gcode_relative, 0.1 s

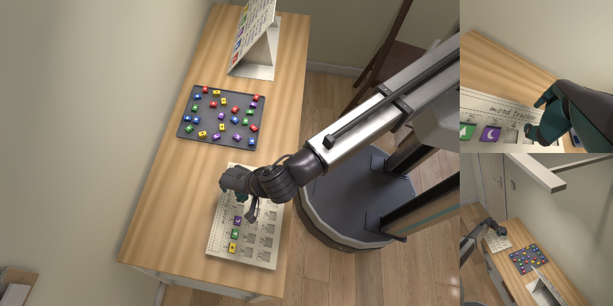R 576 487 70, 1 -1 -100, 96 -28 1, 18, tips 15 22 122, 15 73 123, 6 36 87, -9 31 78, -18 32 70. Base. Camera 496 779 855, 14 -47 -87, -95 -31 1

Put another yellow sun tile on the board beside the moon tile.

G91 G1 X9.1 Y-20.1 Z-0.5 A0.3 B0.1 C-3.5 S17.0
